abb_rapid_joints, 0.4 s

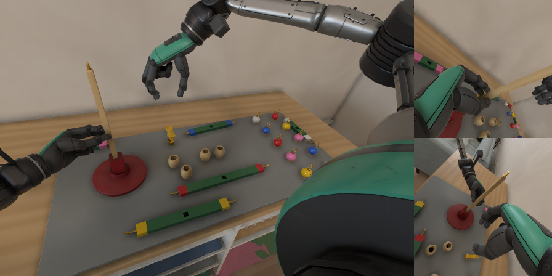R joints -35 116 48 93 135 -63 -48, 519 -280 279, 0 1 -100, 45 89 0, 43, tips 14 18 125, 24 76 125, 6 76 126, -10 40 66, -21 39 60. L joints 93 24 -115 77 59 26 125, 572 -121 175, -25 -97 0, -95 25 17, 8, tips 15 -35 125, 24 -56 126, 7 -59 125, -10 -43 56, -22 -41 51. Torso joints 220. Base. Head -40 34. Camera 135 -57 518, 54 -53 -65, -64 -77 10
T_ROB_R: MoveAbsJ [-35.5,115.6,47.7,93.0,135.1,-63.0,-48.4], vmax, fine, tool0;
T_ROB_R: g_MoveTo 43.0;
T_ROB_R: Set_thumb [14.5,17.9,124.8];
T_ROB_R: Set_index [23.6,75.9,125.3];
T_ROB_R: Set_middle [6.0,75.9,125.6];
T_ROB_R: Set_ring [-9.6,40.2,66.3];
T_ROB_R: Set_little [-21.3,39.1,59.8];
T_ROB_L: MoveAbsJ [92.6,23.6,-115.4,77.3,59.1,26.0,125.1], vmax, fine, tool0;
T_ROB_L: g_MoveTo 7.8;
T_ROB_L: Set_thumb [15.2,-34.7,124.6];
T_ROB_L: Set_index [24.4,-56.2,126.2];
T_ROB_L: Set_middle [6.7,-59.0,125.4];
T_ROB_L: Set_ring [-10.1,-43.3,55.6];
T_ROB_L: Set_little [-21.8,-41.4,50.6];
Set_torso [220.2];
Set_base [0.0,0.0,0.0];
Set_head [-40.0,34.3];

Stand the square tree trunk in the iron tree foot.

T_ROB_R: g_MoveTo 43.2;
T_ROB_R: Set_thumb [14.6,17.6,124.8];
T_ROB_R: Set_index [23.5,76.0,125.4];
T_ROB_R: Set_middle [6.0,76.1,125.6];
T_ROB_R: Set_little [-21.1,39.1,59.9];
T_ROB_L: MoveAbsJ [91.5,23.0,-115.4,76.2,58.8,26.5,124.7], vmax, fine, tool0;
T_ROB_L: g_MoveTo 0.0;
T_ROB_L: Set_thumb [15.2,-45.7,121.2];
T_ROB_L: Set_index [23.2,-50.1,123.6];
T_ROB_L: Set_middle [6.2,-53.6,123.1];
T_ROB_L: Set_ring [-10.2,-43.6,55.3];
T_ROB_L: Set_little [-21.4,-41.4,50.6];
Set_base [0.1,-0.1,0.0];
Set_head [-40.0,34.2];
